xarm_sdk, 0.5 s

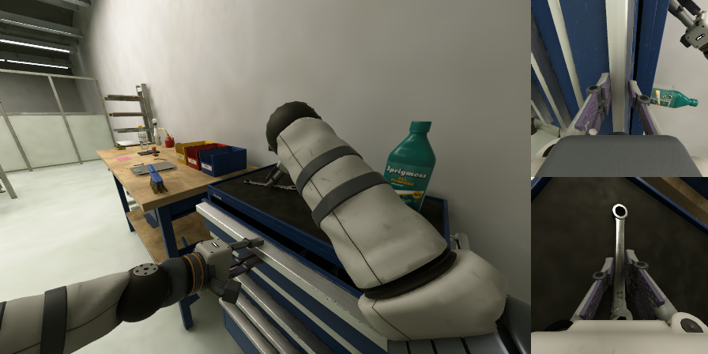R 502 -544 165, 60 5 -80, 40 -88 24, 17. L 341 -299 101, 1 -94 -33, 0 -33 94, 28. Camera 89 -68 413, 64 -69 -34, -73 -68 0
right.set_servo_cartesian([502.5, -544.0, 164.7, 163.0, -33.4, 33.9])
right.set_gripper_position(121)
left.set_servo_cartesian([341.0, -298.9, 101.0, 109.1, -0.2, 0.5])
left.set_gripper_position(198)

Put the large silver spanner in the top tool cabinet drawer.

right.set_servo_cartesian([503.1, -543.5, 162.8, 163.1, -33.3, 33.7])
right.set_gripper_position(81)
left.set_servo_cartesian([341.0, -207.1, 100.0, 110.0, -0.2, 0.0])
left.set_gripper_position(2)
